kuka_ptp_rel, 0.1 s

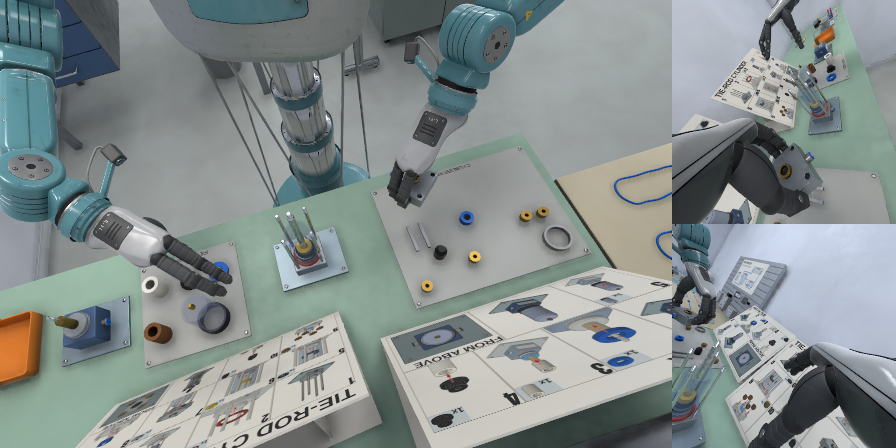R joints 43 18 -46 69 90 -46 -49, 524 -1 203, 4 47 -88, 44 78 44, 96, tips 15 -12 123, 21 106 124, 4 106 125. L joints -6 67 -28 126 32 -44 29, 329 283 151, 0 1 -100, -91 42 1, 54, tips 16 -11 124, 24 -80 125, 7 -80 125. Torso joints 508. Base. Camera 658 256 669, -42 -15 -90, -14 99 -10

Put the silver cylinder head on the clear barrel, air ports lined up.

L: PTP_REL {A1 5.67, A2 -2.51, A3 -2.34, A4 -0.18, A5 4.07, A6 -3.52, A7 -4.99}
L: GRIP(39.3)
